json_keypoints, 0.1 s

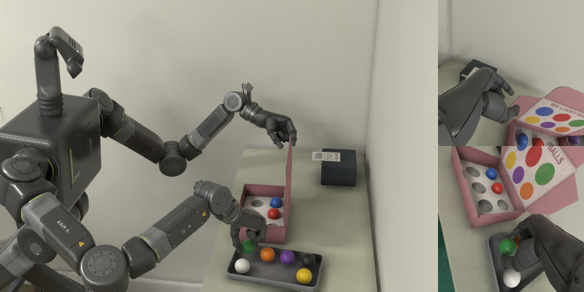R 562 -69 846, 1 -1 -100, 75 67 0, 21, tips 15 20 124, 15 69 125, 7 44 71, -10 40 63, -21 39 56. L 633 270 975, 37 -78 -50, -90 -43 0, 12, tips 15 -28 124, 15 -66 126, 7 -43 74, -10 -40 66, -21 -39 59. Base. Camera 746 -1181 1727, -19 87 -46, 98 19 -5
{"right": {"points": [560.8, -68.2, 965.6, 546.5, -82.6, 845.6, 577.1, -55.3, 845.7], "thumb": [15.0, 20.4, 124.3], "index": [15.0, 68.8, 125.2], "middle": [6.7, 43.9, 71.1], "ring": [-9.8, 40.1, 63.2], "little": [-21.0, 39.5, 56.4]}, "left": {"points": [587.8, 364.1, 1035.0, 618.1, 263.1, 975.4, 647.1, 276.9, 975.5], "thumb": [14.8, -27.6, 124.2], "index": [15.0, -66.2, 125.8], "middle": [6.6, -43.3, 73.8], "ring": [-10.0, -40.1, 66.0], "little": [-21.5, -39.0, 59.1]}, "base": [0.0, 0.0, 0.000]}

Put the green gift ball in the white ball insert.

{"right": {"points": [559.2, -42.5, 1003.1, 557.9, -56.0, 883.1, 577.1, -38.8, 883.8], "thumb": [15.9, 31.3, 122.5], "index": [16.1, 60.6, 123.5], "middle": [6.6, 43.9, 68.9], "ring": [-9.8, 40.2, 61.1], "little": [-21.0, 39.5, 54.5]}, "left": {"points": [587.4, 364.1, 1035.3, 617.7, 263.1, 975.8, 646.9, 277.0, 975.8], "thumb": [14.4, -26.9, 124.7], "index": [14.7, -66.3, 125.8], "middle": [6.5, -43.6, 73.1], "ring": [-10.0, -40.3, 66.2], "little": [-21.5, -38.9, 59.6]}, "base": [0.1, 0.0, 0.000]}
